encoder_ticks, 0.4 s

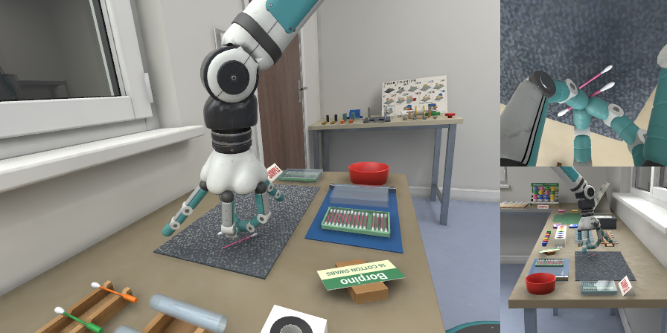R joints -39 46 87 -13 44 -103, 568 363 32, 15 -8 -99, -86 48 -17, 0, tips 0 -6 134, 111 -36 131, 7 6 134, -6 6 134, -110 -36 132. Torso joints 588. Base. Camera 300 669 246, 57 -78 -25, -82 -57 -11
1603,2573,3037,1897,2546,880,0,0,-6,134,111,-36,131,7,6,134,-6,6,134,-110,-36,132,588,0,0,2048

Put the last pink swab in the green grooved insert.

1624,2481,3179,1958,2512,718,0,0,-5,132,111,-36,131,3,4,132,-3,4,132,-111,-36,131,588,0,0,2048
